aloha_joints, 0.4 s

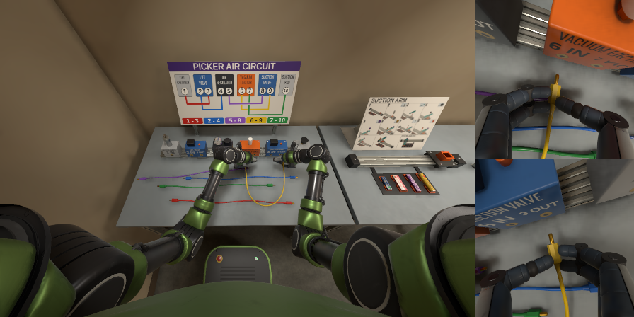R joints 16 8 101 52 -96 88, 572 -244 36, 32 12 -94, -12 -98 -17, 5, tips 0 -10 126, 12 13 132, -12 13 131. L joints -22 10 99 35 -70 114, 571 -43 35, 32 -12 -94, 13 -98 17, 5, tips 0 9 126, 12 -13 132, -12 -12 131. Torso joints 629. Base. Head 0 56. Camera 105 -1 773, 56 0 -83, 0 -100 0
[-0.388, 0.181, 1.720, 0.617, -1.214, 1.991, 0.04, 0.000, 0.009, 0.126, 0.012, -0.013, 0.132, -0.012, -0.012, 0.131, 0.284, 0.144, 1.768, 0.910, -1.669, 1.536, 0.04, 0.000, -0.010, 0.126, 0.012, 0.013, 0.132, -0.012, 0.013, 0.131, 0.629, 0.000, 0.000, 0.000, 0.000, 0.971]

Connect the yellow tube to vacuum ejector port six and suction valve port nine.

[-0.360, 0.226, 1.658, 0.663, -1.226, 1.896, 0.00, 0.000, -0.001, 0.120, 0.012, 0.000, 0.124, -0.012, -0.001, 0.124, 0.263, 0.200, 1.697, 0.893, -1.640, 1.539, 0.00, 0.000, 0.000, 0.121, 0.012, 0.001, 0.125, -0.012, 0.003, 0.125, 0.629, 0.000, 0.000, 0.000, 0.000, 0.971]
